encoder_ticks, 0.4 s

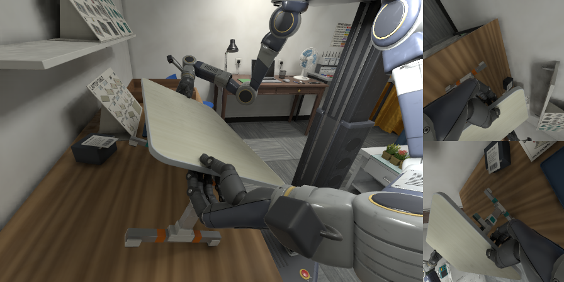R joints 40 24 -7 81 65 -112 52, 449 -218 1049, -14 99 -3, 57 6 -82, 10, tips 17 36 124, 23 62 126, 3 60 125, -13 58 121, -28 56 109. L joints 76 39 -58 79 98 -82 67, 506 279 1104, 19 -97 14, -58 0 82, 8, tips 15 -36 123, 22 -58 125, 3 -60 125, -13 -58 121, -28 -55 109. Torso joints 709. Base. Camera 566 520 1298, -26 -82 -51, -96 27 5
2502,2320,1968,2965,2788,774,2640,10,17,36,124,23,62,126,3,60,125,-13,58,121,-28,56,109,2918,2496,1393,2943,3167,1118,2816,8,15,-36,123,22,-58,125,3,-60,125,-13,-58,121,-28,-55,109,709,0,0,2048

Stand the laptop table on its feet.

2523,2398,1879,2906,2813,748,2789,0,16,64,111,20,42,118,5,50,121,-12,54,120,-28,56,109,2842,2580,1385,2862,3175,1094,2940,0,21,-63,111,20,-45,119,4,-48,120,-13,-54,120,-27,-56,108,710,0,0,2048
